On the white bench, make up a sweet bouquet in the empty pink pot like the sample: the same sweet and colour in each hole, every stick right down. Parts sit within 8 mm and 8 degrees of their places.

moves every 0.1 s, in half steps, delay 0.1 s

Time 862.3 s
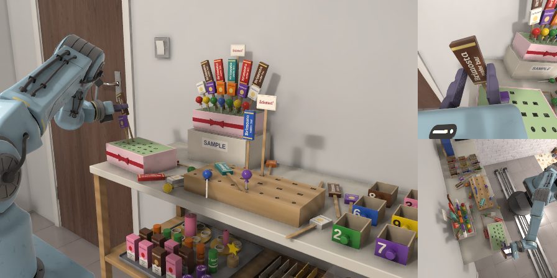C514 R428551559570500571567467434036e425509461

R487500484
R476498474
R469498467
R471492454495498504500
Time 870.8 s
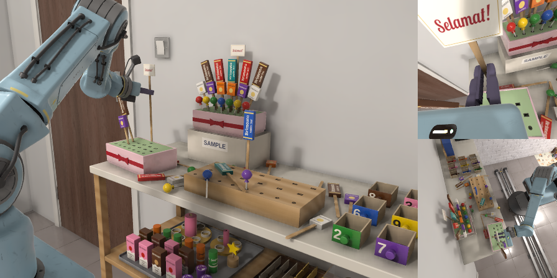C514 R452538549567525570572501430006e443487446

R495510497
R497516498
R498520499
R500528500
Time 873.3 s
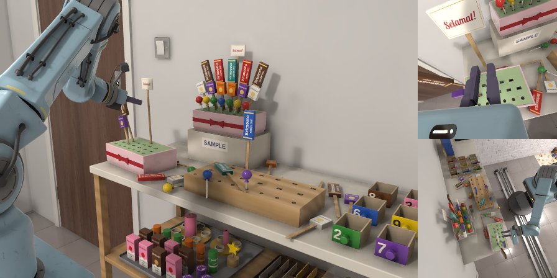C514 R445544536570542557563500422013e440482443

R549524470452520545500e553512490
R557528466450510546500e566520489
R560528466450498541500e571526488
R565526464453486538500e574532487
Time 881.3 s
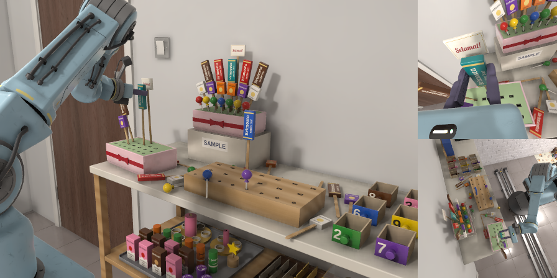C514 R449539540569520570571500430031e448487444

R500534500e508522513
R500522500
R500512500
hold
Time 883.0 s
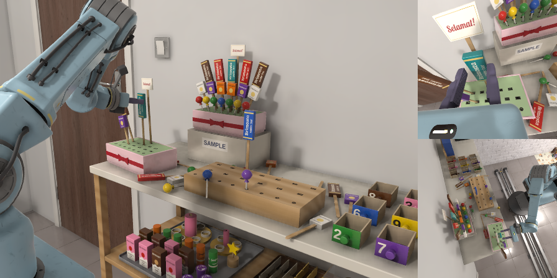C514 R443543534569519570572500430036e447487444

R466470465504480476500
R474472470507468461500e507478478
R486486478507462451500
R497502483505460446497
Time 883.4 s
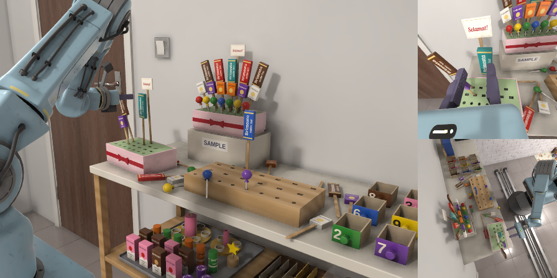C514 R439538529555501584582482446036e448482440

R501510484504458445500
R504516483502458448500
R507522483499460448500
R506526480497460447500
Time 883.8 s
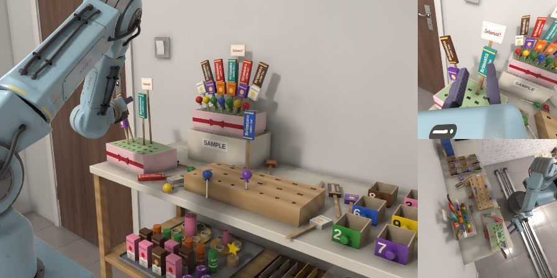C514 R439541525524483596582450471033e454483438

R507528478494458448500
R507530476489460449500
R509532472486460449500
R510534471483460450500e487478487
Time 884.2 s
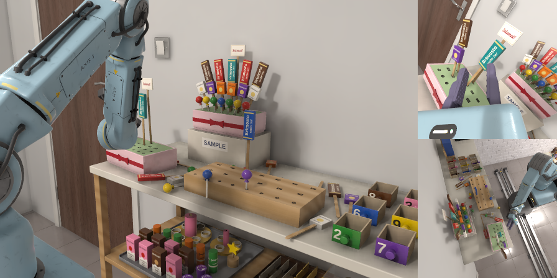C514 R441548520487488598561421498033e456481435

R511536469480462448500
R512538467475462447500
R518540464474464446500
R520540460471464447500
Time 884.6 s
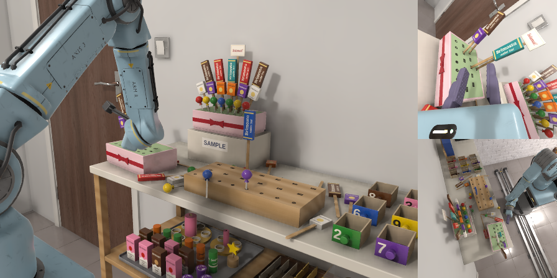C514 R444556512461514591523406525033e452475432

R519540457468466447500e461476493
R524538458468468447500e453478497
R526540455467470446500
R529538454467470446500
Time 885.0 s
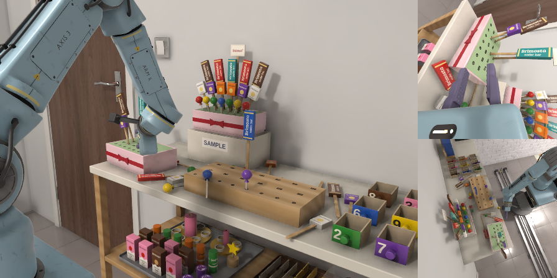C514 R449565503454551573478414546033e443471431

R531536454465470445500
R533534455463472444500
R534534453465474445500
R536534454465474445500e432504522
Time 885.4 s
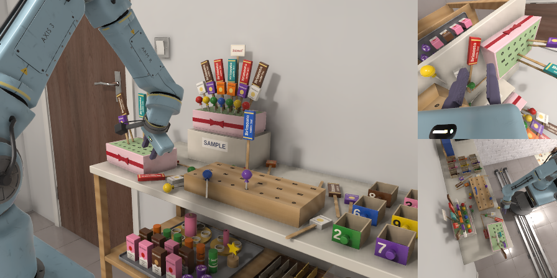C514 R458573491473586543433451555033e433468432

R538534455462474445500
R534536460463476448500
R530538467468480454500
R523544477473486465500
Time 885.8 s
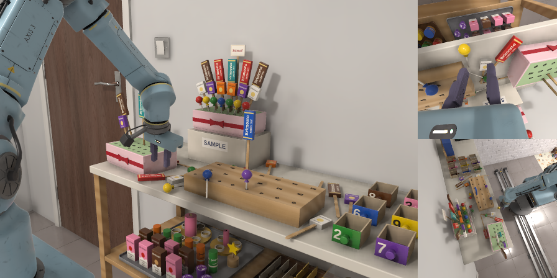C514 R465580484498598520414488550033e418473438

R513548487480492477500
R508540496487496487500
R503520499495498494500
hold
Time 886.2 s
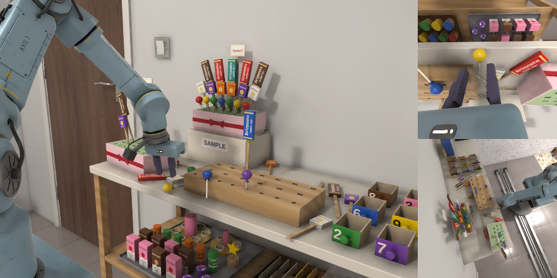C514 R467587482510599510412504547033e413480445

hold
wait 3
R497500501
hold
hold
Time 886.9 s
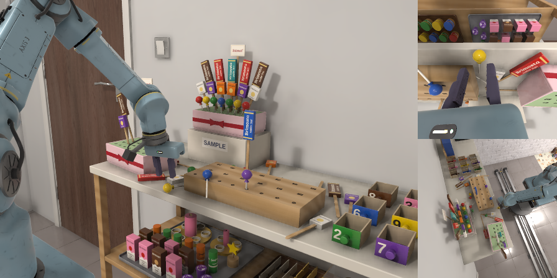C514 R467587482510599510412504547033e412480445

hold
R502530501
R503554502
R505552503
R503530502
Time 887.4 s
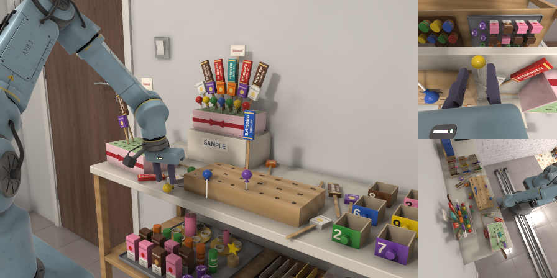C514 R467596482509599510412504547033e415485449

R502518501
R502510501
R500504500
hold
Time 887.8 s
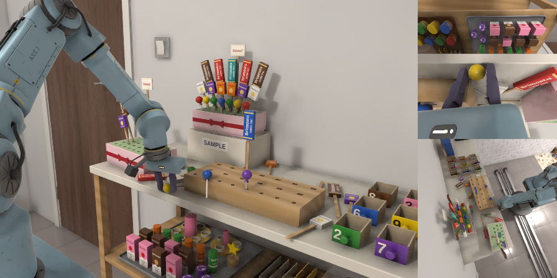C514 R468598483510599510412504547033e416486450

hold
R500500500500500500489
hold
hold
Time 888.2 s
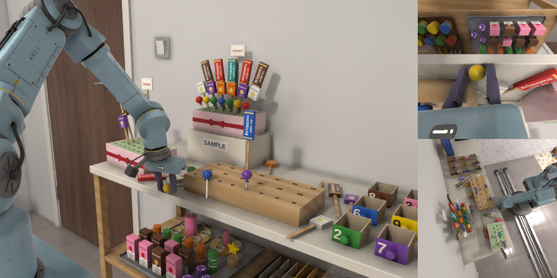C514 R468598483510599510412504547029e416486450

hold
R500500500500500500492
hold
R500496500
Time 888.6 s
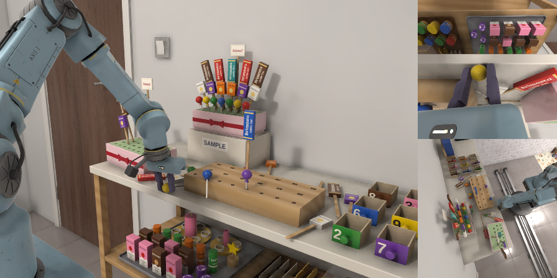C514 R468598483510599510412504547026e416486450

R500486500
R500470500
R500448500
R500436500
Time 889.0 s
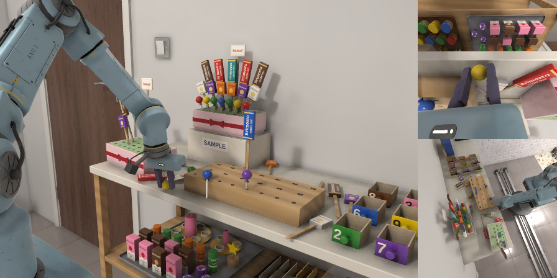C514 R468594483509599510412504547026e414483447

R500456500
R500486500
hold
hold
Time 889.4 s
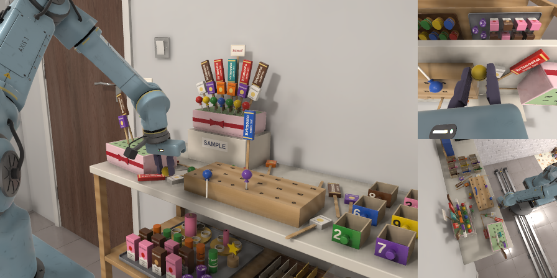C514 R468586483510599510412504547026e412480445

R504470512509500504500
R505442528521502512500
R492438540535510526500
R473450554545518538500
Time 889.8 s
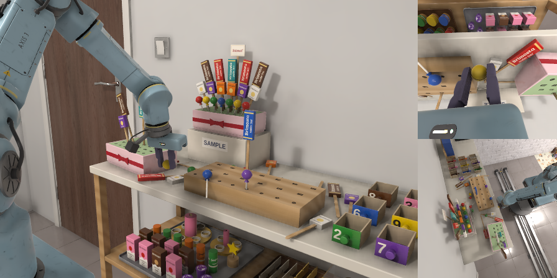C514 R468578487504598521413493548026e418473439

R462458559546524543500
R454466561545526548500
R452474560542528548500
R455478556537528545500
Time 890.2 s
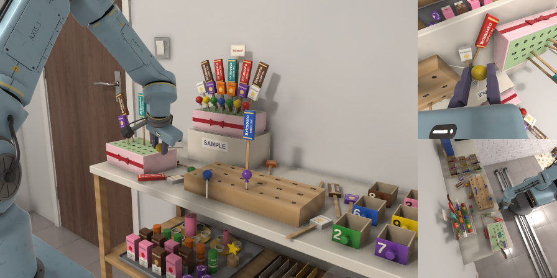C514 R460570500481583553432450553026e431468432

R454480553537528542500
R455482552535528541500
R457482548530528537500
R457484548529530536500
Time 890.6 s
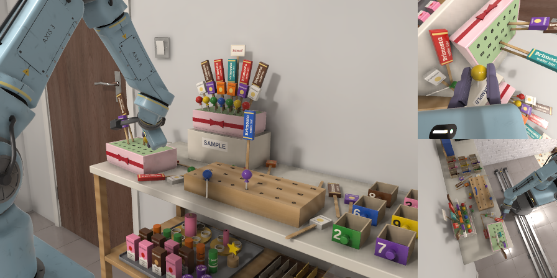C514 R450565511473558577463420548026e436470432

R459484547527532535500e492516519
R461482546526534532500e483516522
R461482543525534531500e478516521
R465482541522536532500e474514521
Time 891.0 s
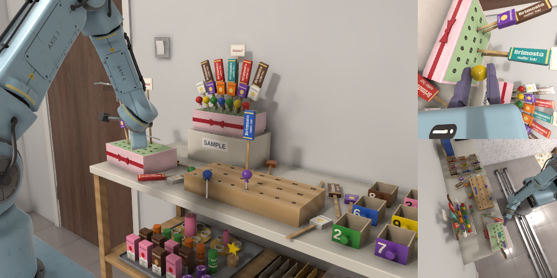C514 R442561521482536591495407536026e434473436

R465482541520538531500
R466482540519540530500
R465482537516540530500
R468482534513542531500
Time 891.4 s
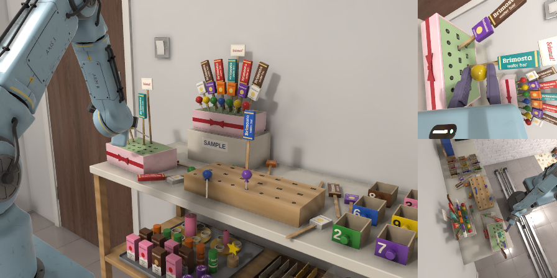C514 R434557530502520598525405519026e426476441

R466484532512544532500
R467486531511544534500
R470484530510544536500e437512511
R471486529509544537500
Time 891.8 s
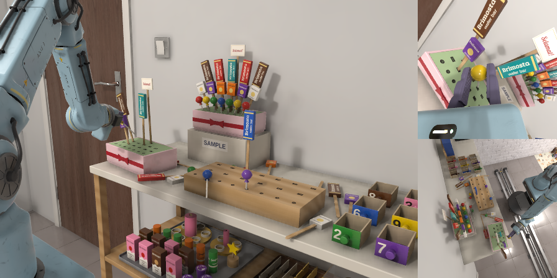C514 R427554537529516594550413499026e414478443

R473492530506544541500
R480498530504544541500
R490506529502540536500
R498518528501534530500
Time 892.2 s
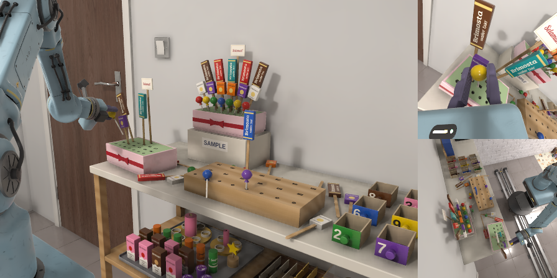C514 R422552543552525582569431477026e405482446

R509534518498526521500
R516540508497518512500
R512526501
R506508499
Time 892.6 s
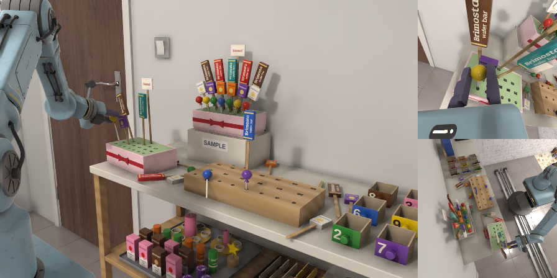C514 R424560547562533571572440465026e404488450

hold
hold
R501506498
R501510496
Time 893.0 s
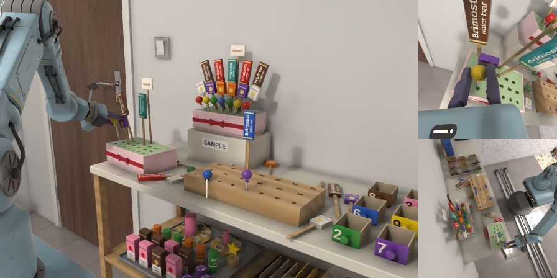C514 R424560546562533571572440465026e404489450

R502516494
R503518495500502500500
R506526495
R507532493
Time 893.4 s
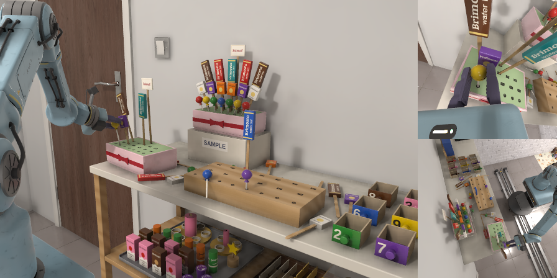C514 R425564545562533571572440465026e403490452

R507534493
R507532493
R504522493
R502510497
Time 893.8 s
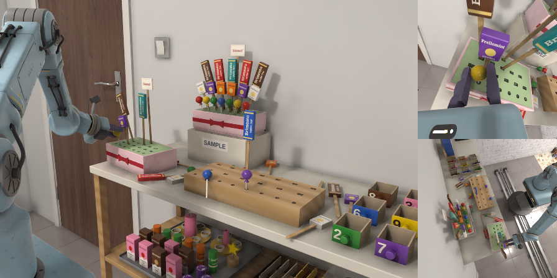C514 R426571544562533571572440465026e403493453

R500504500
hold
hold
R500500500500500500510
R500500500500500500504
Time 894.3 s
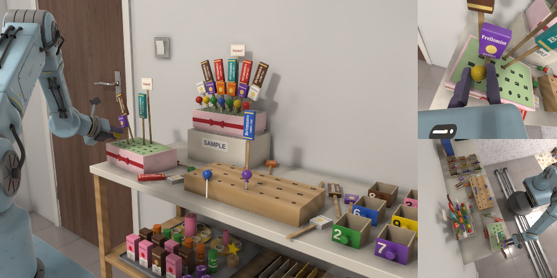C514 R426571544562533571572440465026e403494454

hold
hold
hold
hold
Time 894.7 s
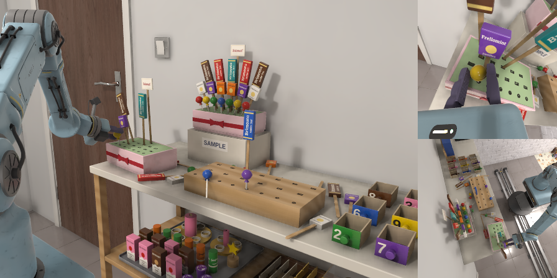C514 R426571544562533571572440465030e403494453

R496498495
R488492485
R479486474
R472482466
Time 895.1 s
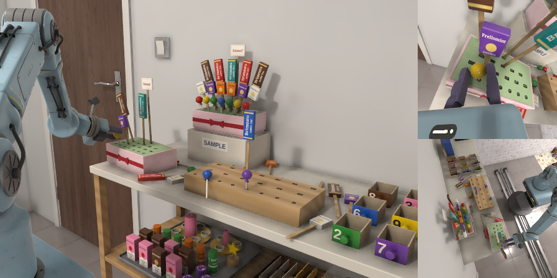C514 R425570541562533571572440465030e402491452

R471480464498502511500
R478476461493506529500
R495482465489512545500
R510498471488516557500
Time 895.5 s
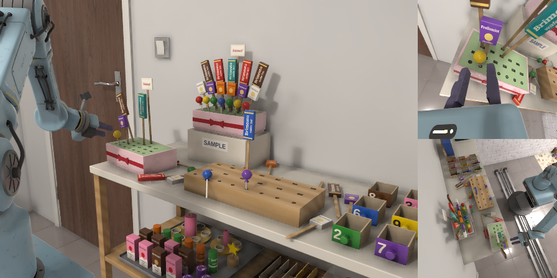C514 R419565532558548566581453464030e404481445

R521514476491520564503
R527518477492520565500
R532520478492518565500e589482483
R538520480492518565500
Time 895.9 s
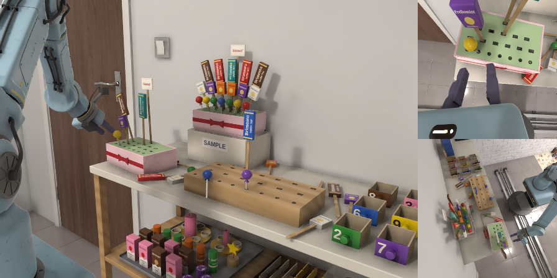C514 R423568528540572556588487455033e419475441

R543520483493516560500
R542516488497512554500
R546516490497508547500
R551516493496502541500
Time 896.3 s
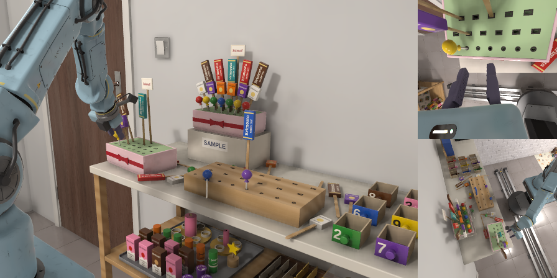C514 R432571524512585551581521445033e442476437

R556514497495496533500
R560510500494488527500
R566508499492476519500
R576506498489466509500
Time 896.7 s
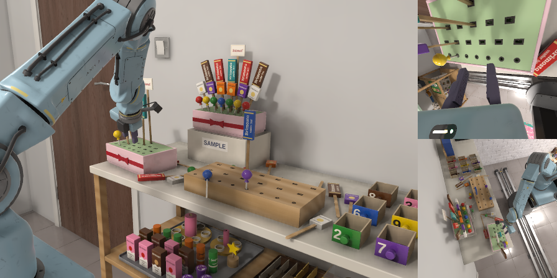C514 R444573524489587547577538448033e471489432

R580506496487456501500
R582506493487446491500
R582506490485442483500
R580508489484442477500
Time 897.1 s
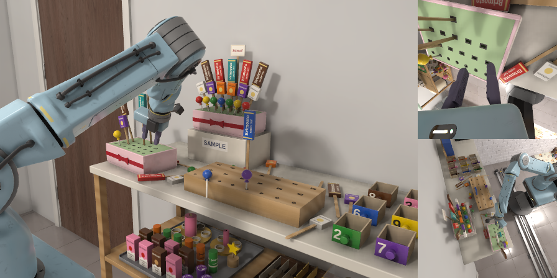C514 R461574523477591533591532475033e486506429

R580510489482440473500
R576510488480442469500
R573514489476444467500
R566518489474446470500
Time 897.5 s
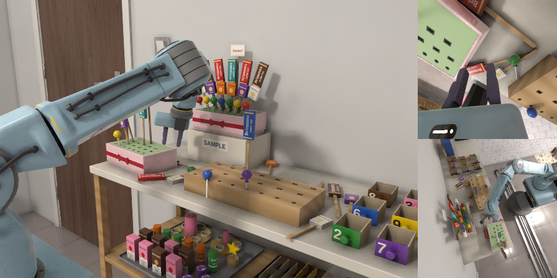C514 R478576520486598512598513515033e485514435

R556524489472454476500
R541528489474466482500
R524536492478478490500
R511536495485488494500
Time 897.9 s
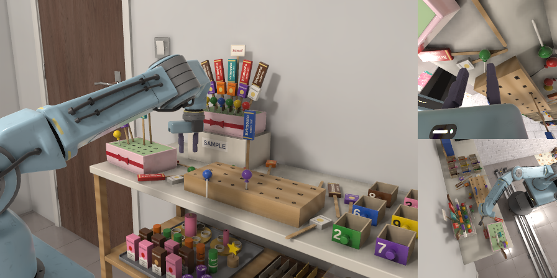C514 R489581518499600492590505543033e479522443

R504520498492494497500
R500504500
hold
hold
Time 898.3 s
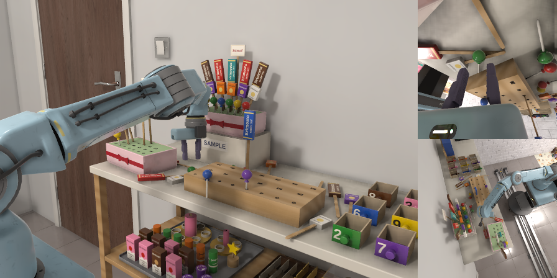C514 R490585517501599486588506546033e478524445

R498528496502502501500
R498554492503502499500
R500554493
R501532496
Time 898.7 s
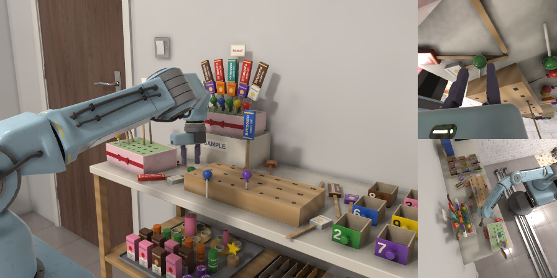C514 R490593516501599487589505546033e480527443

R499516497
R501510498
hold
hold
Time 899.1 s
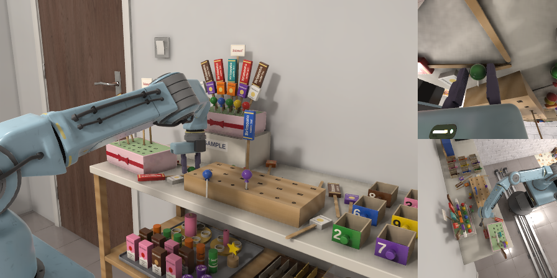C514 R490596516501599488589505546033e480528443

R500500500500500500489
hold
hold
hold
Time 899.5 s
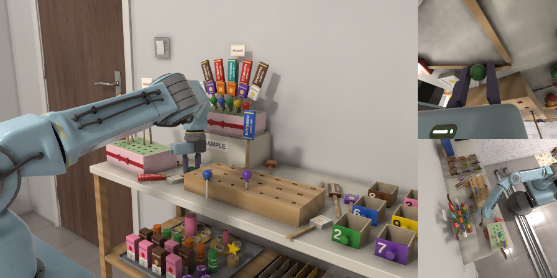C514 R490596516501599488589505546027e480528443

R500500500500500500492
hold
hold
R500494500
